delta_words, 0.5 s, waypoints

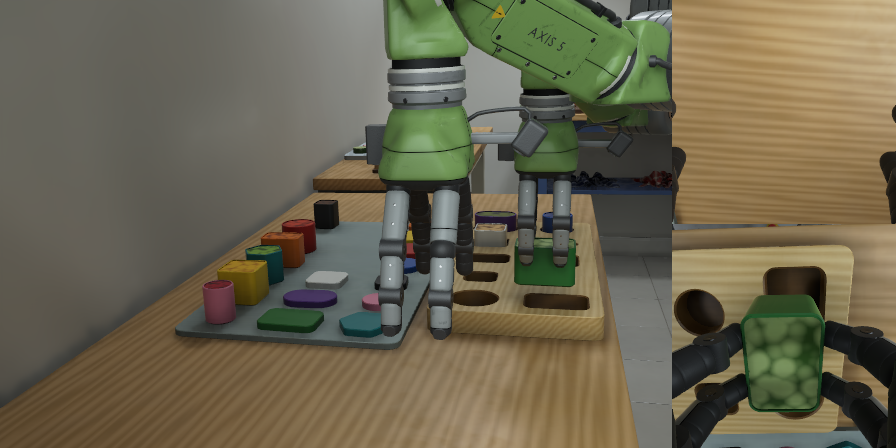R 230 251 845, 0 100 1, -28 1 -96, 41, tips 18 -28 146, 18 28 146, -18 28 146, -18 -29 146. L 68 204 589, 0 100 0, -28 0 -96, 126, tips 18 74 147, 18 -74 147, -18 -74 147, -18 74 147. Base. Camera 342, -1 24 97, 100 5 0

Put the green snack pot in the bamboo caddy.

R right 10 down 12 near 14 tipnear 1 close 15t500512497i500482495m500483495r500518495 L right 0 tipaway 0
